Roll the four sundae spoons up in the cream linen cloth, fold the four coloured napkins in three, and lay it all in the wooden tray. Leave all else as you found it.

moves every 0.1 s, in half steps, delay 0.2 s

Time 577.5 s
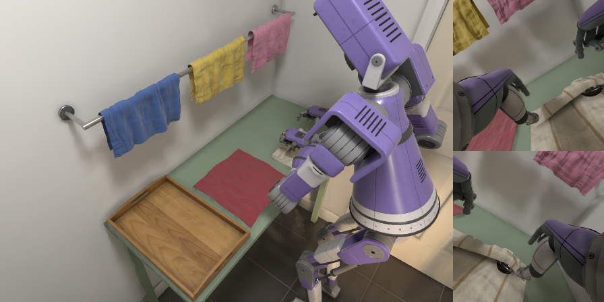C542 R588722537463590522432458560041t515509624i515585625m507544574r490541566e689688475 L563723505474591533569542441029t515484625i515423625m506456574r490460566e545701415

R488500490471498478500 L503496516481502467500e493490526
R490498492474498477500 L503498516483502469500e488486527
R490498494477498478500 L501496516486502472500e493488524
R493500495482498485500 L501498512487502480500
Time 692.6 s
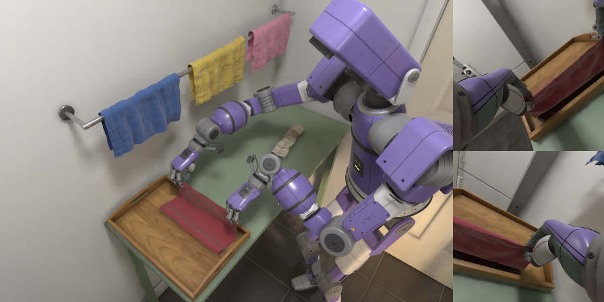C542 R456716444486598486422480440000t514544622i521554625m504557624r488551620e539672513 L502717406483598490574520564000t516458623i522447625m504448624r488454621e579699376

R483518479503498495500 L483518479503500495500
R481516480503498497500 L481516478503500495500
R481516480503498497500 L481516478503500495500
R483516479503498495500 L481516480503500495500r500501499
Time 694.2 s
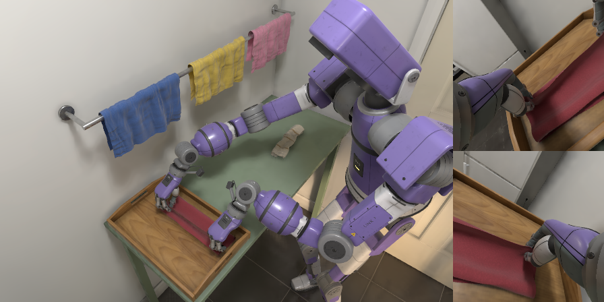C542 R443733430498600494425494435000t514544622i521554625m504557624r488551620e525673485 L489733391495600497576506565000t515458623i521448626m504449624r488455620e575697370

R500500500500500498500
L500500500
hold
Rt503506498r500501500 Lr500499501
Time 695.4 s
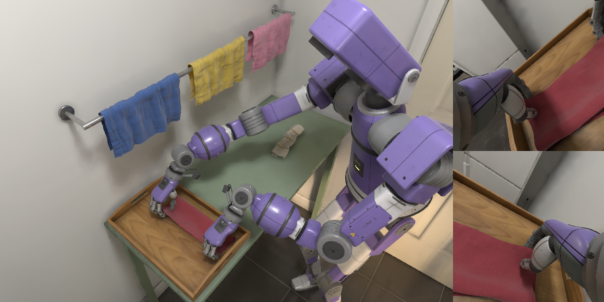C542 R441733427498600494425495434028t515525624i521569626m504569625r488569621e523672479 L487734388496600497575505566028t515475624i521432625m504432625r487433622e574696369

R494484493 L494486493
R497478497 L497480497t500499500
R500472502 L500470502
R504466507 L503464505
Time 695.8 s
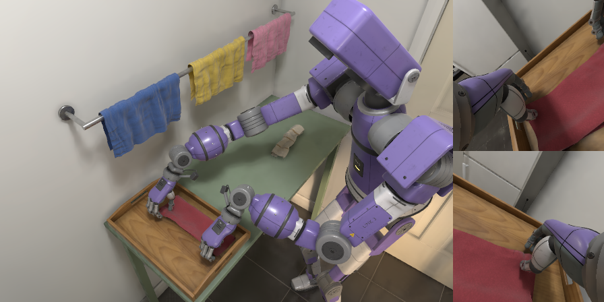C542 R439731425498600494425495434030t515524624i521569625m504569625r488570621e522670477 L485732386496600497575505566031t515476625i521431625m504431625r488431621e573695368

R511460512495500505500 L511460512497500505500
R517456521490502510500e517504570 L519456520492500510500
R530458536488502513500 L532458536486500513500
R541462546487500515500 L539462547487500515500e513510512
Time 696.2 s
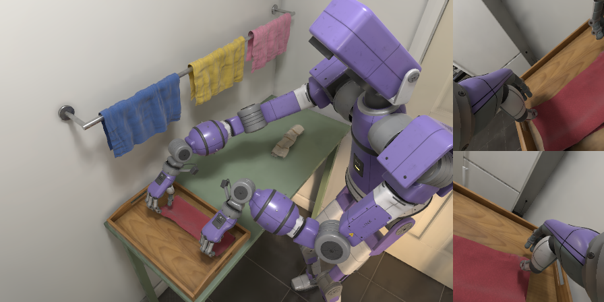C542 R440724426497600493425493434030t515524624i521569625m504569625r488570621e522670482 L486724387494600496575507565030t515475625i521431625m504431625r488431621e572695368

R541472548486500513500 L541472548486500513500e513510512
R536480541488500511500 L536480541490500510500
R522490524 L520490524495500505500
L508498508498500502500
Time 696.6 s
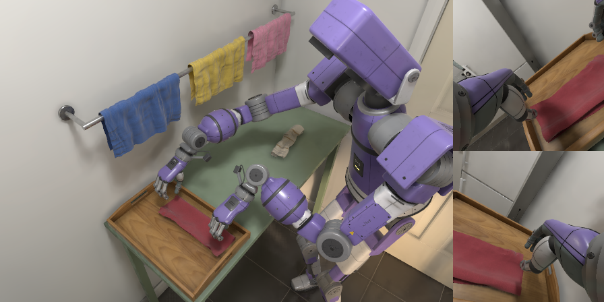C542 R447716434486598484426479436030t515524624i521569625m504569625r488570621e531672502 L493716395483598487574521564030t515475625i521431625m504431625r488431621e575697371

hold
hold
hold
Re494484510
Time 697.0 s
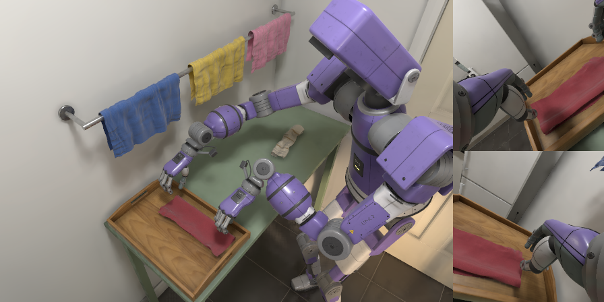C542 R450715437483597481426475437030t515524624i521569625m504569625r488570621e534672507 L496715398480597485573525564030t515475625i521431625m504431625r488431621e576698372

Re487468515
Re485460516
Re485460514
R500500500e486464511
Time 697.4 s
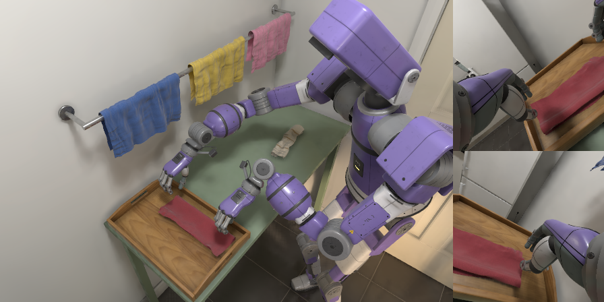C542 R450715437484597481426475437030t515524624i521569625m504569625r488570621e533669508 L496715398480597485573525564030t515475625i521431625m504431625r488431621e576698372

Re486464509
Re485464507
R502498500498500502500t500496500i500504500m500504500r500504500e491472506 L500498498498500500500t500504500i500496500m500496500r500496500
R506496499499500504500 L499496496498502502500
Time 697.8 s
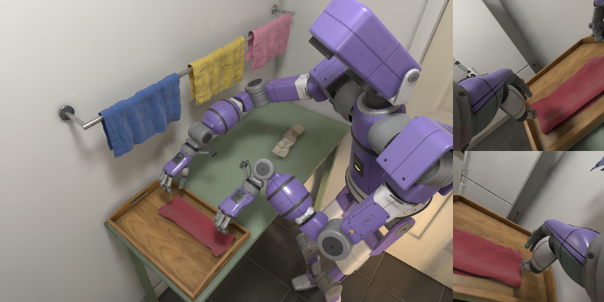C542 R450715437484597481426475437030t515524624i521569625m504569625r488570621e529660511 L496715398480597485573525564030t515475625i521431625m504431625r488431621e576698372

R509494496497504507500 L500494492495504507500
R519494492494506511500 L505492487492504512500
R528486488491508516500 L506486480491506516500r500499500
R535482484488510521500 L506482472488510521500
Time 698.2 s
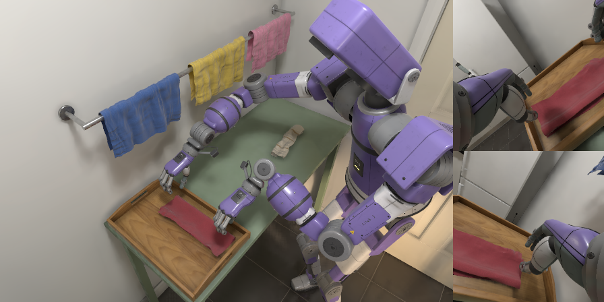C542 R451714437480596481426473438037t515521624i521573625m504573625r488574621e529657513 L496714398478596483573528562037t515479625i521427625m504427625r488427621e577698371

R537480482487512525500 L507480468487512525500
R539478481486514528500 L507478468485512526500
R539476481486514528500 L507478468485512526500
R539478481486514528500 L507480468485512526500e526492439
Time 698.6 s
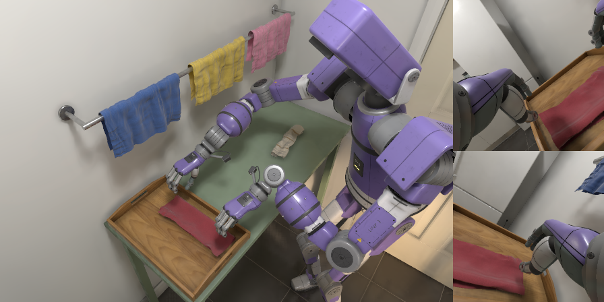C542 R457710433465590475428457446038t515521624i521573625m504573625r488574621e538667516 L496710392462590477572544554038t515479625i521427625m504427625r488426621e582699362

R539480481486514528500 L505480468485512526500
R541482481486514528500 L505478466486512528500
R539482481488514527500 L507480466485512526500
R540480479488514529500e581570450 L507480466485514526500
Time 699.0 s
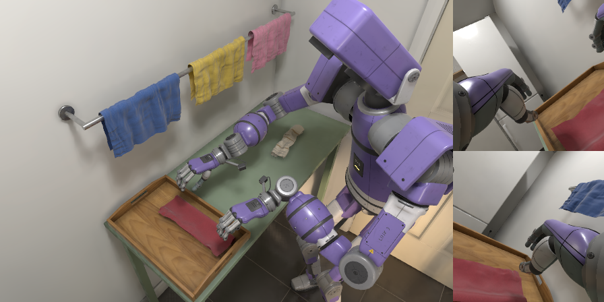C542 R465704429445578470434437459038t515521624i521573625m504573625r488574621e552682514 L497705385443577472566563542038t515479625i521427625m504427625r488426621e587697349

R538480479488514527500 L505480466485512526500
R538480479486514528500 L505480466486512528500
R537482482486514528500e599556411 L505480466485512526500
R539482481488514527500e598544407 L507480466485512526500
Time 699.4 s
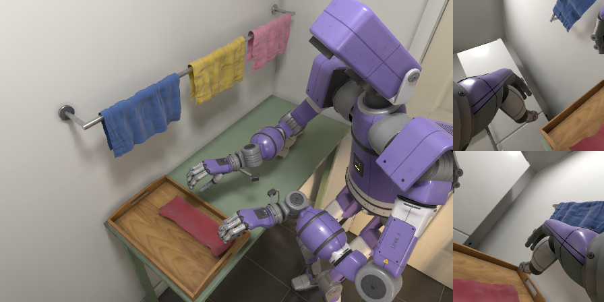C542 R473699424427562470445421472038t515521624i521573625m504573625r488574621e569697504 L498699377427561471555579528038t515479625i521427625m504427625r488426621e594694338

R535484480489512525500e577526422 L505482468487512525500
R529488481490510521500e542510456 L503486475490510521500
R521490485493508516500e512502489 L502490481491508514500
R514492491494506511500e498500502 L501494487494504510500
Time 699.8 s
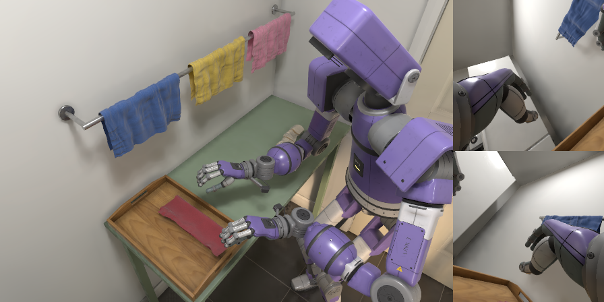C542 R481694421414544472459410485038t515520624i521573625m504573625r488574621e588706487 L498694370414543473540590515038t515479625i521427625m504427625r488426621e599690329

R507494496e497500503 L500496492497502507500
R504498499499500504500e498500502
Re498500502
R500500500500500500500
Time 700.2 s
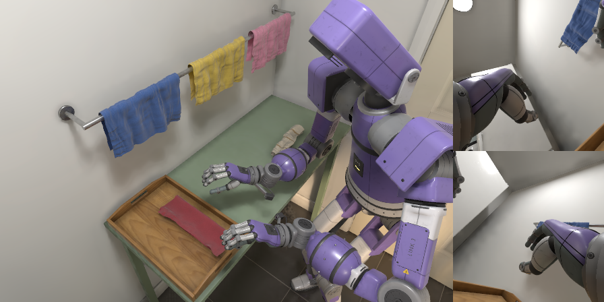C542 R484692419410535475466406491038t515520624i521573625m504573625r488574621e589706485 L499692367410534475533594509038t515479625i521427625m504427625r488426621e600687326

hold
hold
B500500498
B500501492
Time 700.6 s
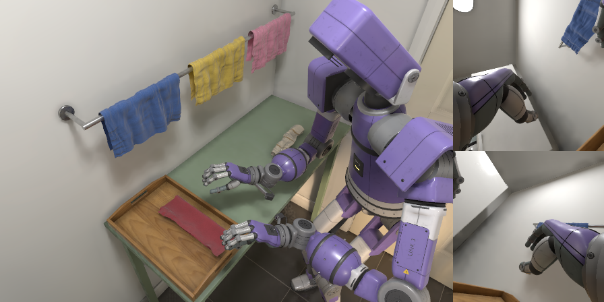C542 R484692419410534475467406491038t515520624i521573625m504573625r488574621e589706485 L499692367409534475533594509038t515479625i521427625m504427625r488426621e600687326

B501502483
B501503473
B502504464
B502505455
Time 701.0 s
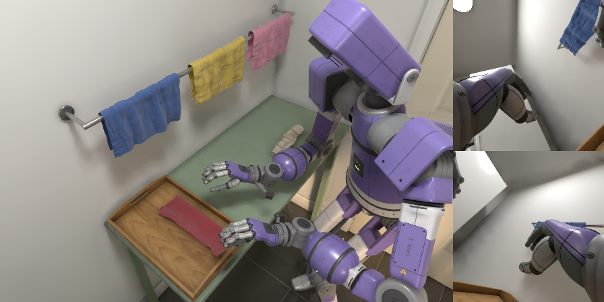C542 R484692422409534477467406492038t515520624i521573625m504573625r488574621e591706485 L497692370409534477533594509038t515479625i521427625m504427625r488426621e598687326

B502506448
B503507441
B503508433
B503509428
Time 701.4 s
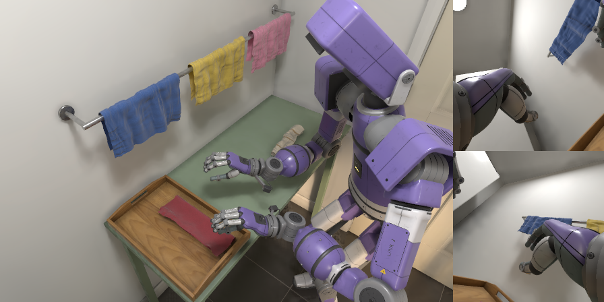C542 R484692436407534488466406496038t515520624i521573625m504573625r488574621e598706485 L490692383407534489534594504038t515479625i521427625m504427625r488426621e585687326

B504509425
B504509421
B504509419
B504509418
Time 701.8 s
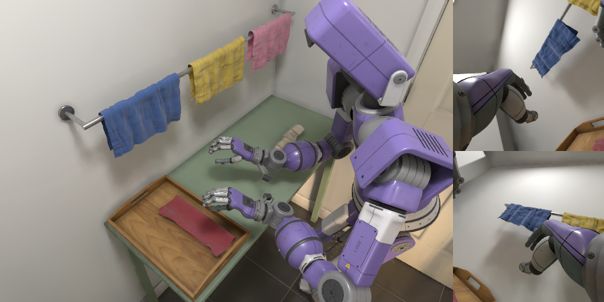C542 R488692459406534508466406503038t515520624i521573625m504573625r488574621e610706483 L483692405406534508534594497038t515479625i521427625m504427625r488426621e564687330

B504509418
B504509422
B504509424
B503508429
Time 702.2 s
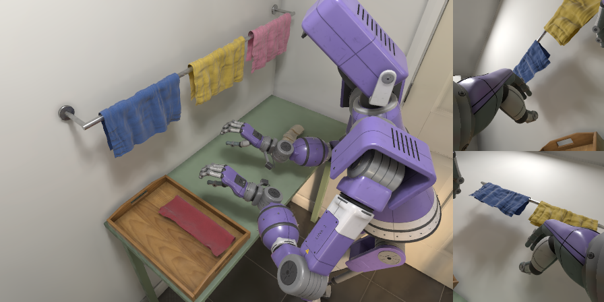C542 R499692484411534531468406511038t515520624i521573625m504573625r488574621e624706478 L481692433411534531532594489038t515479625i521427625m504427625r488426621e541687341

B503507433
B503507440
B503506446
B502506453
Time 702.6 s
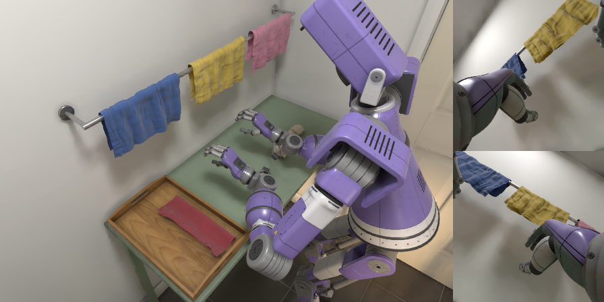C542 R514692503420534550471406518038t515520624i521573625m504573625r488574621e634706470 L485692458420534550529594482038t515479625i521427625m504427625r488426621e523687355

B502505462
R500500500 B501503472
B501502480
B500501490
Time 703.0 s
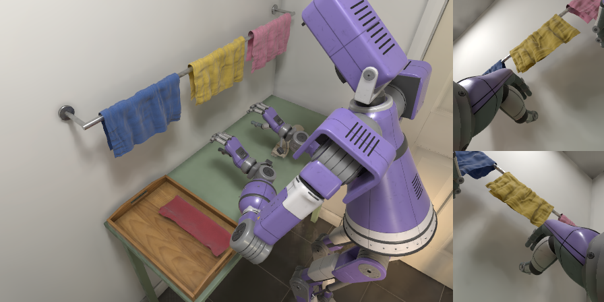C542 R525692514428534561474406522038t515520624i521573625m504573625r488574621e639706464 L491692473428534561526594478038t515479625i521427625m504427625r488426621e513687366

hold
hold
hold
hold
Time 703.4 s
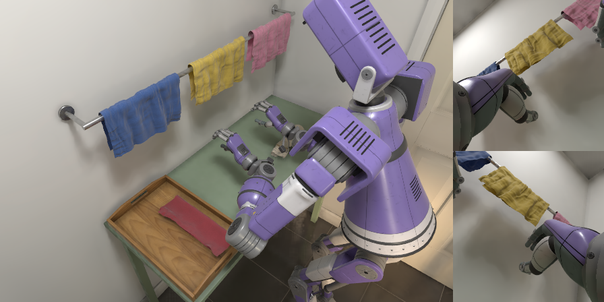C542 R529692517431534563475406523038t515520624i521573625m504573625r488574621e641706462 L493692477431534563525594477038t515479625i521427625m504427625r488426621e511687369

R498496500502500502500 L498496500502500502500
R496490501505500505500 L498488498505500505500
R490484502508500510500 L494478499508500510500
R487476505514500515500 L490470500514498515500
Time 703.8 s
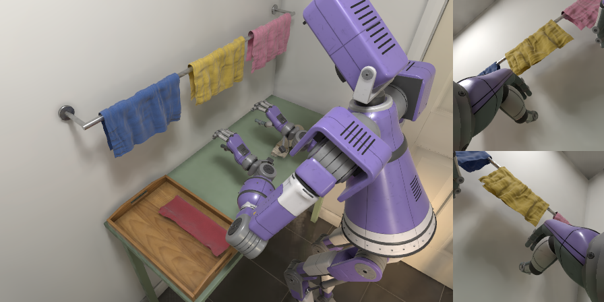C542 R529692517430533564475406522038t515520624i521573625m504573625r488574621e641706463 L493692477430533564525594478038t515479625i521427625m504427625r488426621e511687369

R483470506517498521500 L486464503517498521500
R481466506520498524500 L486458503520498524500
R481466506522498524500 L486458503522498524500
R481466508524498524500 L484458503524500525500
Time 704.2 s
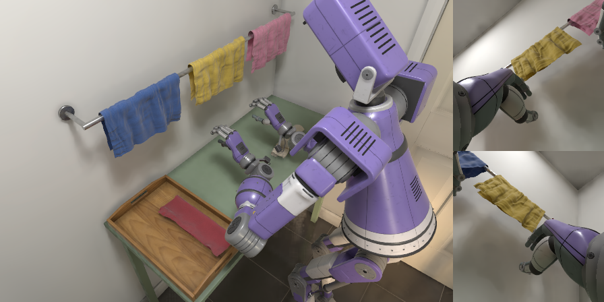C542 R526686517427519566486402513038t515520624i521573625m504573625r488574621e638705471 L490685477427519566514598487038t515479625i521427625m504427625r488426621e511687370

R481468508522498524500 L485464505522500526500
R482470510522498526500 L485466507522498524500
R482472510522498526500 L486468509522498524500
R482474512522500524500 L486472509522498524500
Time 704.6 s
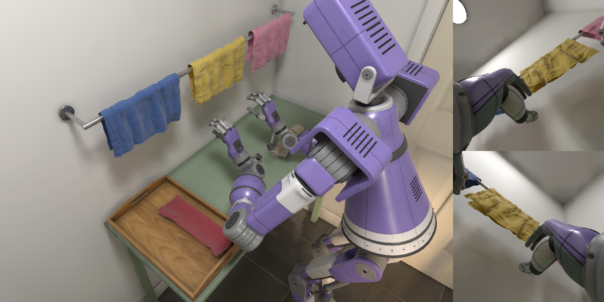C542 R522678519425495566504400497038t515520624i521573625m504573625r488574621e631703481 L487675478425494566496600503038t515479625i521427625m504427625r488426621e509687374

R482476512522500524500 L486474511522500526500
R485478514520500524500 L486478511522500526500
R485480514520500524500 L485480514522500524500
R484482512522500524500 L485480514520500524500
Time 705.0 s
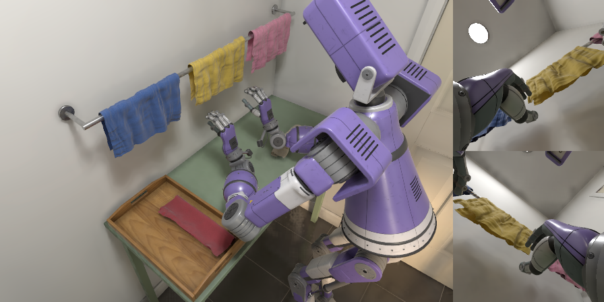C542 R518671521428470562523405480038t515520624i521573625m504573625r488574621e620700488 L484668480428470562477595520038t515479625i521427625m504427625r488426621e508686383

R486484511519500522500e440472523 L486484511517500523500
R488488509514500517500e448470524 L490490510514500517500
R492490508511500512500e461476517 L493492508511500512500
R495494505506500507500e477484509 L495496503508500507500
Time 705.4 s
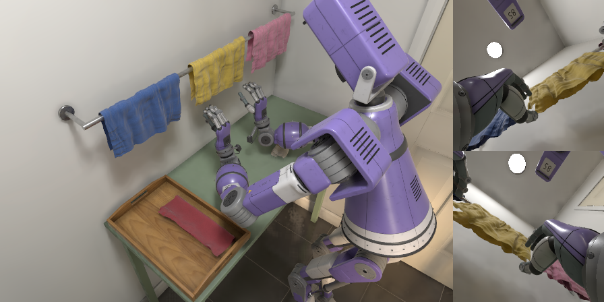C542 R515667524435448556539414466038t515520624i521573625m504573625r488574621e607695493 L481663482436448556461586534038t515479625i521427625m504427625r488426621e508685393

hold
L498498500
R502500500500500500500
hold
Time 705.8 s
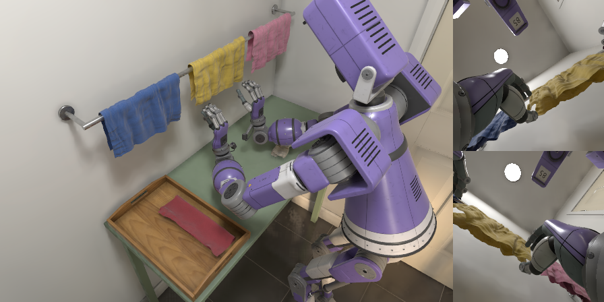C542 R514665525439441553544419462038t515520624i521573625m504573625r488574621e601691495 L480662483439441553456581539038t515479625i521427625m504427625r488426621e508684399

R500500502
R497500503 L498500502500498502500
R493496506502500502500 L495496503
R490492510503500503500 L489490506503500503500
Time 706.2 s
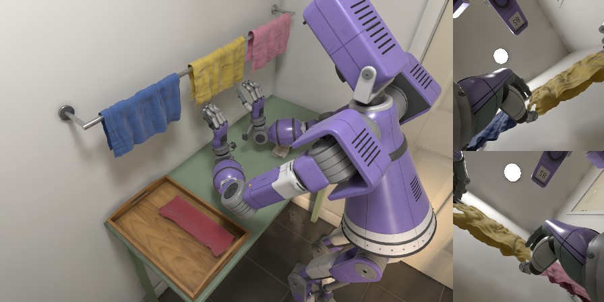C542 R514665525439441553544419462038t515520624i521573625m504573625r488574621e602691496 L480662483439441553456581539038t515479625i521427625m504427625r488426621e508684399

R486488511503500505500 L488486509505500505500
R488486511505500505500e470478511 L488482509505500505500
R492484508505500505500e476478513 L489482506505500505500
R495482505e488486511 L495480503
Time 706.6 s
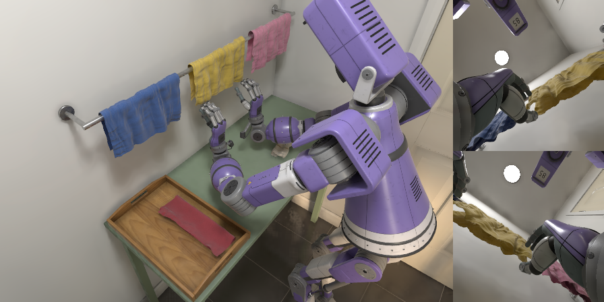C542 R512663526440439552546421460038t515520624i521573625m504573625r488574621e597689496 L479660485440438552453579540038t515479625i521427625m504427625r488426621e508683402

R497482503500500502500e500496508 L498480502
R498478502 L498478500
R500480500 L500480500
R500482500 L500482498
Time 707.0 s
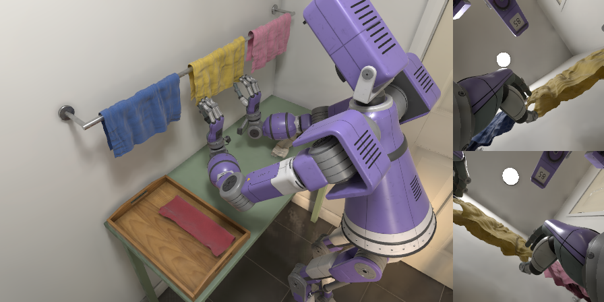C542 R511659528442436550549423458038t515520624i521573625m504573625r488574621e594686498 L477655485442436550451577542038t515479625i521427625m504427625r488426621e507681403

R500490500 L500490500
R500494500 L500494500
hold
L500500500
